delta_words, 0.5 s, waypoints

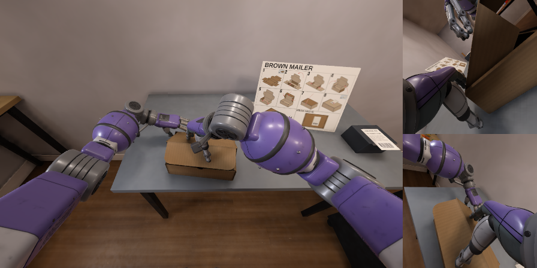R -11 382 281, 1 100 -1, -55 1 83, 96, tips 15 -10 123, 21 101 126, 4 104 126, -13 104 122. L -92 501 440, 38 91 16, -92 38 5, 84, tips 15 3 125, 21 -96 125, 4 -96 125, -13 -97 122. Base. Head 0 49. Camera 1371, 0 75 66, 100 0 0

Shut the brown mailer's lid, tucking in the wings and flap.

R down 9 away 6 tipaway 4 tipleft 3 close 22t501514501i500493499m500488500r500489500 L near 1 tipaway 0 close 1t500500500i501500500m500500500r500500500 B500500500
